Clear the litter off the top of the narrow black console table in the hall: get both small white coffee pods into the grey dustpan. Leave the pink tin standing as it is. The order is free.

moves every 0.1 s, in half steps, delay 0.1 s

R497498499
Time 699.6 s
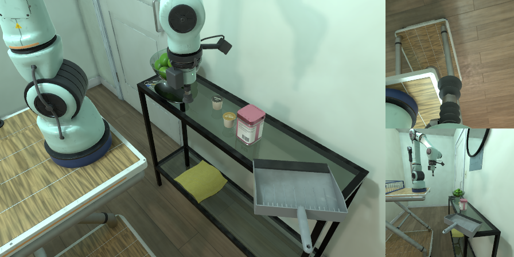C542 R494599382500600500566500425040e419494396

R501504513
R506514534
R511526561
R516536582
R519542594
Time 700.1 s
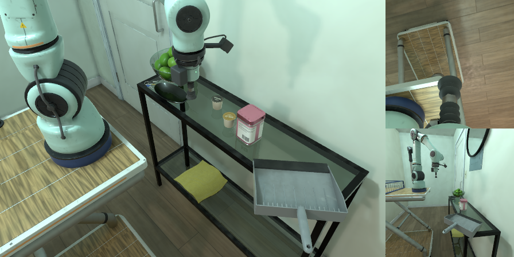C542 R496604392500600500566500425040e422495397

R520544596
R520544596
R520544596
R520546596
R519548594
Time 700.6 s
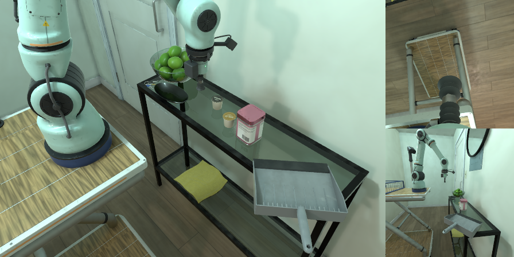C542 R501617419499600499566500425040e438497404

R519548592
R519548594
R519550594
R519550592
R520552590
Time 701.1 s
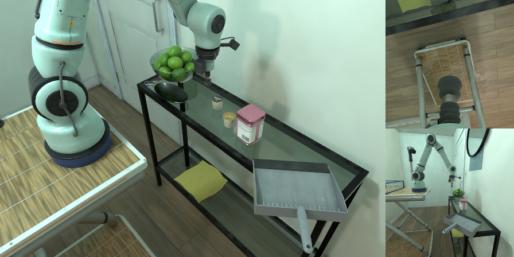C542 R507631445499600499566500425040e455505418

R520554590
R519556588
R517558584
R517560584
R516564582
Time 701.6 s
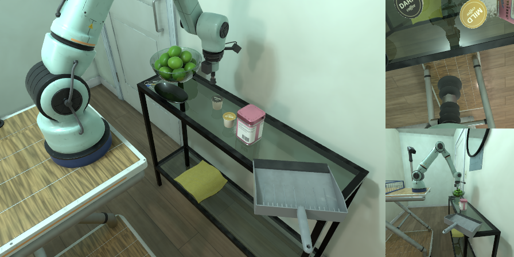C542 R512647470499600499566500425040e468519437

R516566576
R515568570
R511560554
R507544536
R504526518
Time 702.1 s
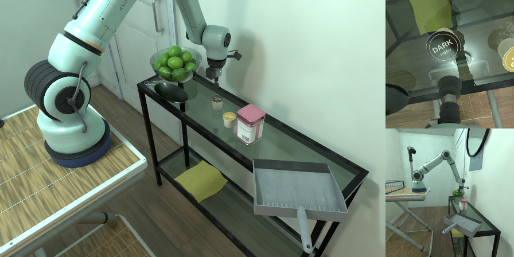C542 R516665489500600499566500425040e475536454

R501508506
hold
hold
R497498499
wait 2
R497496497
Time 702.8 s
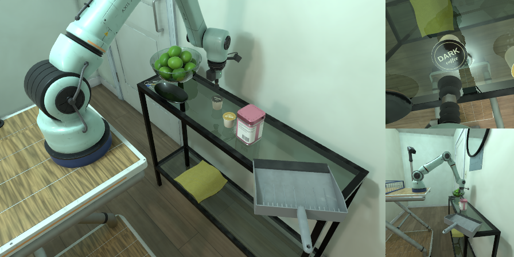C542 R517668491500600500566500425040e476540456

hold
hold
R500502500
R501524502
R501548502500500500460
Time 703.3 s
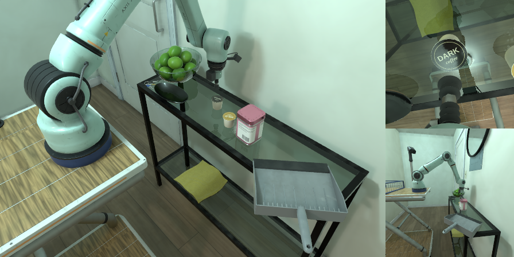C542 R517668491500600500566500425040e476540457

R501556502
R500550500
R499536498
R499522498
R500510500
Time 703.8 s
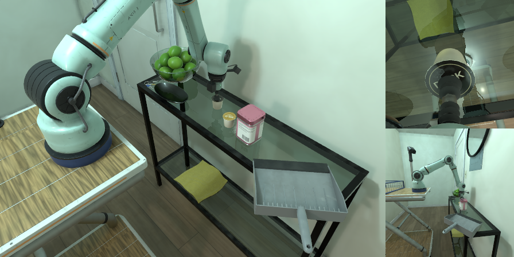C542 R517681491500600500566500425000e479550462

R500502500
R500486500
R499464498
R497434499
R497416499e484440463
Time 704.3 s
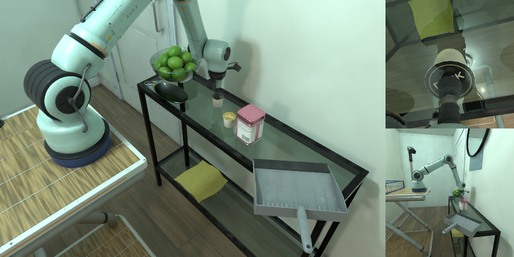C542 R517677491500600500566500425000e479548461

R499424498
R500444500
R500470500
R497488499
hold
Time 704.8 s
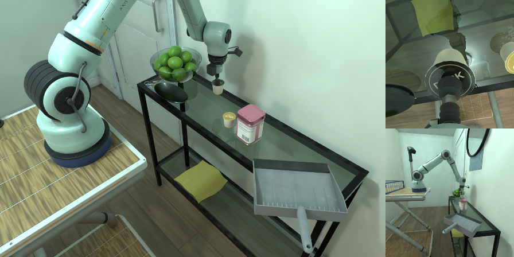C542 R517662491500600500566500425000e475536454

hold
R509486481
R519470459
R532454438
R543446424
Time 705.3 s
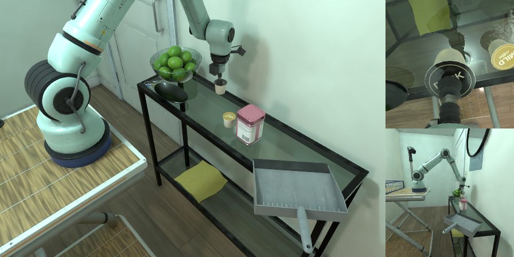C542 R520658485500600500566500425000e476534450

R550448415
R553456411
R554470409
R555482406
R557492405
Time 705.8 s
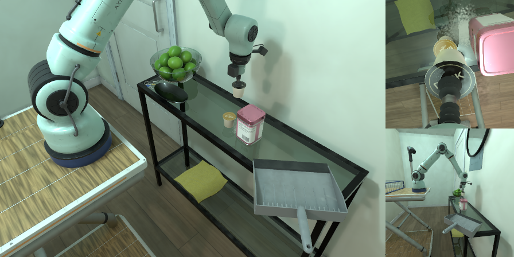C542 R535647461500600500566500425000e480526433

R555496406
R554498404
R556498403
R556502403
R556508403
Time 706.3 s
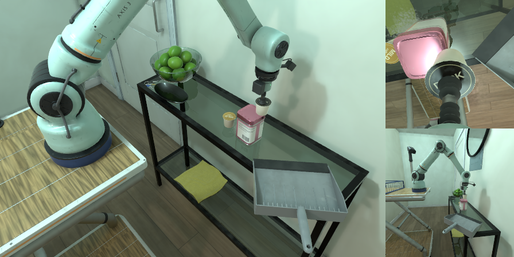C542 R551646435499600500566500425000e489528418

R555516406e535528441
R553520407
R554526409
R554530409
R554530409
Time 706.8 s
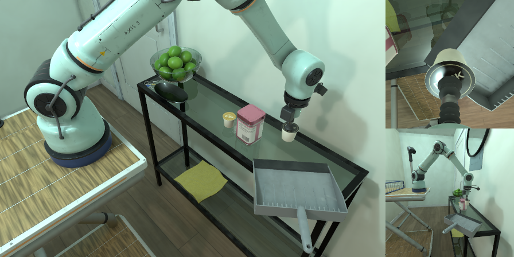C542 R567652410499600500566500425000e499536402

R552532409
R549540413
R546550421
R535566436
R524576455
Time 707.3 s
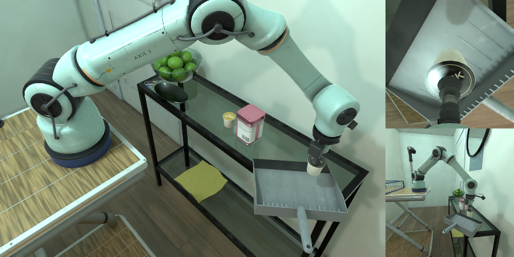C542 R582664386499600500566501425000e508552389

R512566477
R504548494
R498530501
R498520501
R498510501
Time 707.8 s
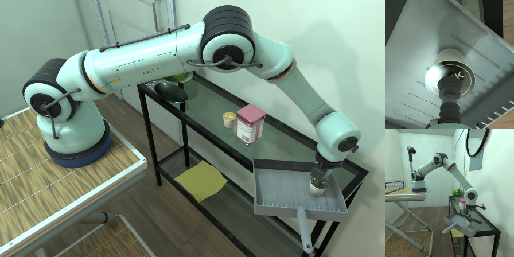C542 R584679382500600500566500425000e514566386

R498506501500500500530
hold
hold
hold
hold
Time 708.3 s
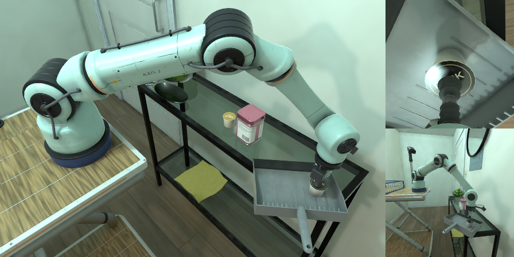C542 R584681382500600500566500425000e514568386

hold
hold
hold
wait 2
R496480500
R493460503
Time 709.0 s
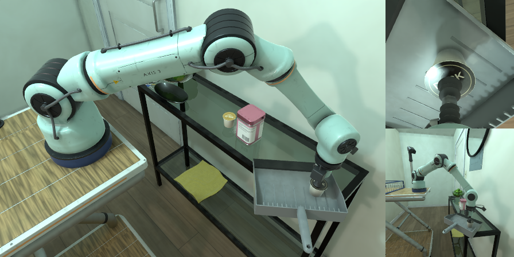C542 R584681382499600500566500425040e514568386

R484442518
R472432536
R458438558
R446456576e471434539
R439468586
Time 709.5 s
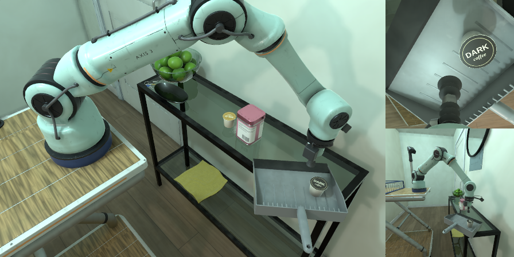C542 R577666392500600500566500425040e509553390

R436474589
R436476589
R436478589
R436480589
R436480589
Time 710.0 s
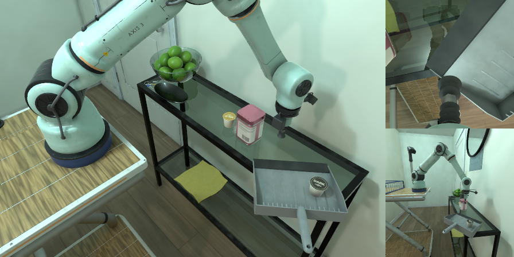C542 R560660416500600500566500425040e500539405

R436484589
R436488589
R435492590
R435496590
R436498589
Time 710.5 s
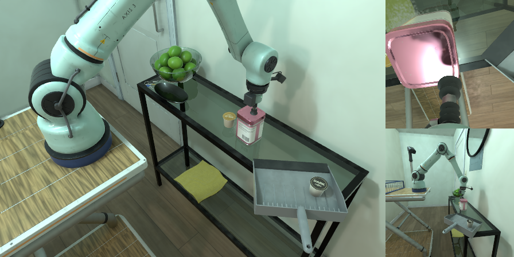C542 R542657441500600500566500425040e491531422

R437502586
R441518580
R451536567
R468544542
R486538517
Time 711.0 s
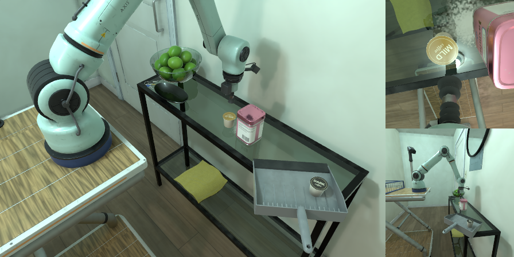C542 R527663462500600500566500425040e483532439

R495522504
hold
R497498499
hold
R497502499
R500524500
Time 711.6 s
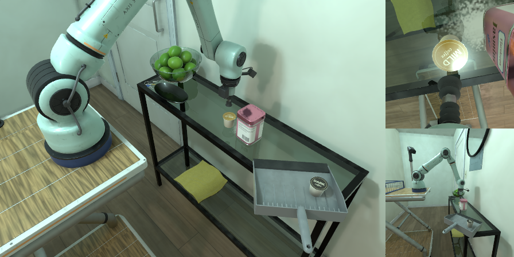C542 R526667463500600500566500425040e484536443

R501548502500500500460
R501556502
R499550498
R499536498
R497522499
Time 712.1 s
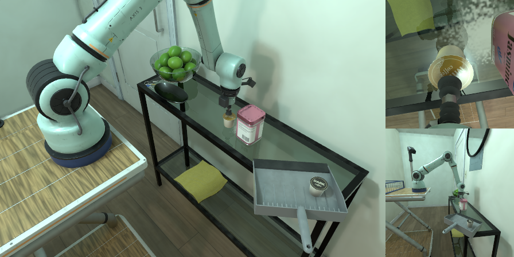C542 R527679463499600500566500425000e488545447

R497510499
R499502498
R499486498
R498464501
R498434501
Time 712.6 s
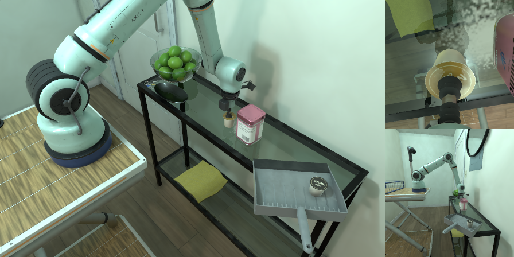C542 R527681463500600500566500425000e489546448

R499416498
R499424498
R497444499
R498470501
hold
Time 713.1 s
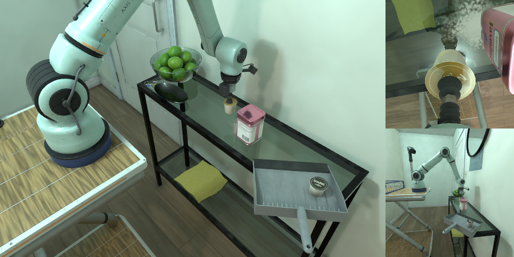C542 R527663463500600500566500425000e482533441

hold
hold
R497472497e493480484
R499444492
R513428470
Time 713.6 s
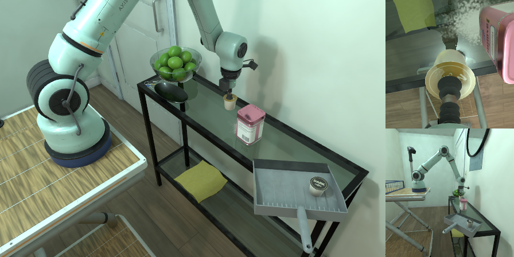C542 R527658463500600500566500425000e481531440

R530430450
R546452425
R553480411
R557496405
R559498404
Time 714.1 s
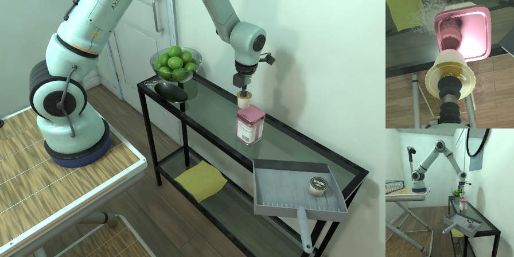C542 R538646445499600500566500425000e481523425

R557502405
R557506405
R555516406
R554526409
R553536411
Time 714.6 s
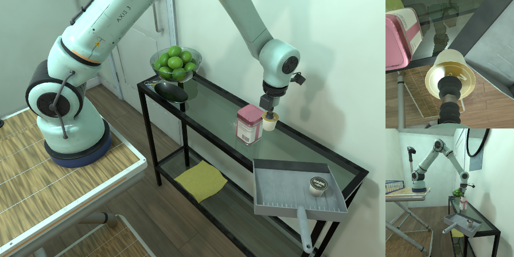C542 R554649419499600500566500425000e491528410

R552544414
R550552419
R544562426
R533574442
R522580460
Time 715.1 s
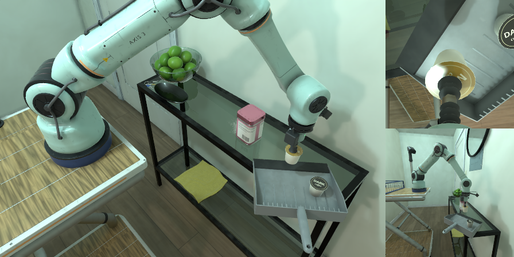C542 R568664398499600500566501425000e504543397

R511568480
R501550493
R497530499
R498520501
R498510501
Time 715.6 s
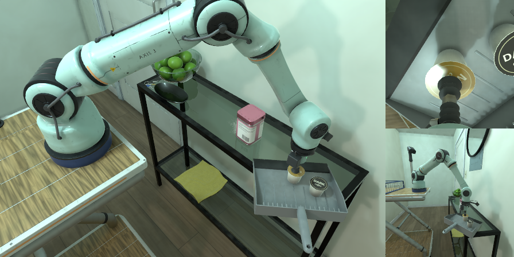C542 R571679394499600500566500425000e511556395

R498504501500500500530
R498502501
hold
hold
hold
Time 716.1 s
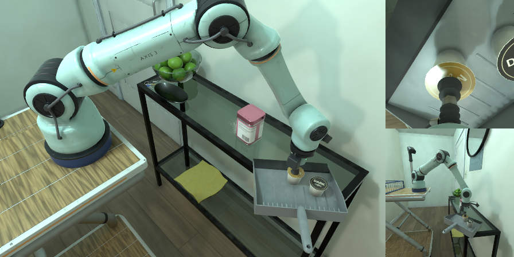C542 R571681394499600500566500425040e511558395

hold
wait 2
R496478500e493484490
R495456498
R494430496
R491410495
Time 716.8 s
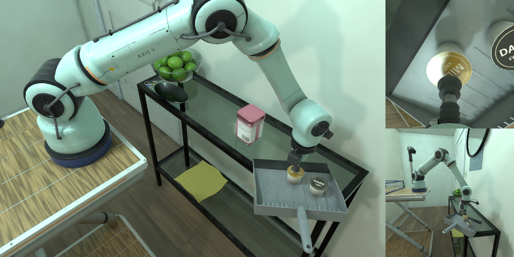C542 R570675393499600500566500425040e510554394

R475402483
R463410470
R462434469500500500500
R469460474
R480480485
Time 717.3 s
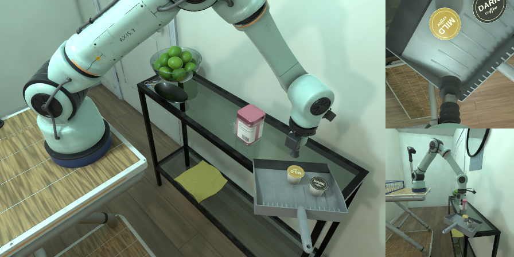C542 R563653388500600500566500425040e499536390

hold
hold
hold
R498496501
hold
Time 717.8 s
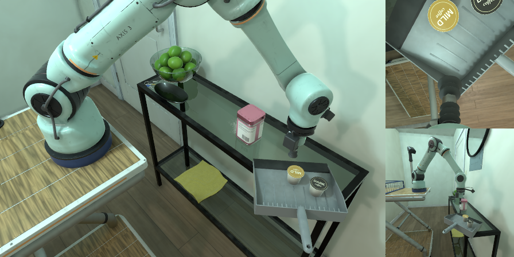C542 R562652386499600500566500425040e497534389

hold
hold
hold
hold
hold
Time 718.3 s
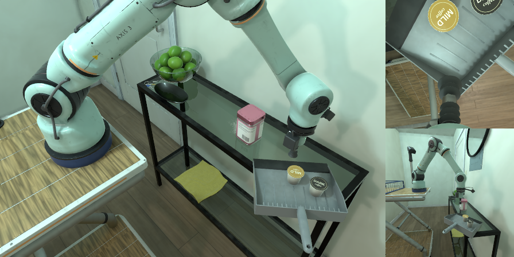C542 R562652386499600500566500425040e497534389

done
